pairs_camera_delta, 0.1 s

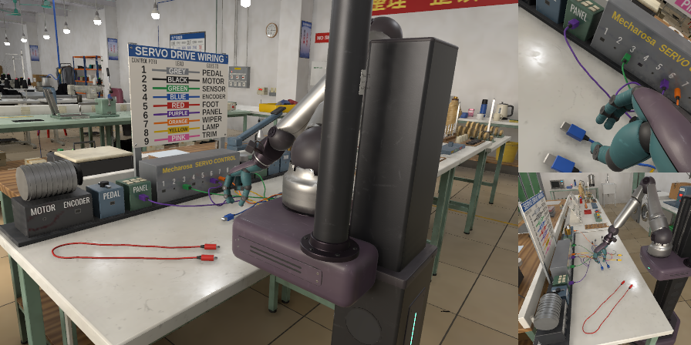R -70 85 1083, -15 98 9, -82 -17 55, 25, tips 15 27 124, 24 67 125, 7 67 125, -10 40 66, -21 39 60. Base. Camera 403, 4 -97 -25

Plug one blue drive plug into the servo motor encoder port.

position x=-3 y=+3 z=-3 rotation rx=-1.1 ry=-0.4 rz=+0.6 grip=-1 thumb thumb_x=+0 thumb_y=+0 thumb_z=+0 index index_x=+0 index_y=+1 index_z=+0 middle middle_x=+0 middle_y=+0 middle_z=+0 ring ring_x=+0 ring_y=+0 ring_z=-1 little little_x=+0 little_y=+0 little_z=+0 | base forward=+0 left=+0 turn_left=+0.0
